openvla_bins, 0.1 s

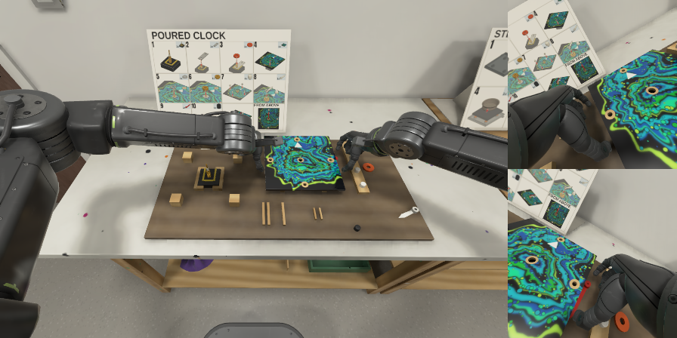R 241 -30 605, -26 62 74, 4 -76 65, 45, tips 13 0 102, 13 79 102, 5 36 62, -8 34 56, -18 33 50. L 19 -31 606, 26 62 74, 2 76 -65, 45, tips 13 0 102, 13 -79 102, 5 -37 62, -8 -34 55, -18 -33 51. Base. Head 0 50. Camera 494, 0 -64 -77

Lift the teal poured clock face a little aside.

127 130 130 128 128 128 144 128 128 128 128 128 128 128 128 128 128 128 128 128 128 128 128 130 130 128 128 128 144 128 128 128 128 128 128 128 128 128 128 128 128 128 128 128 128 128 128 128 128
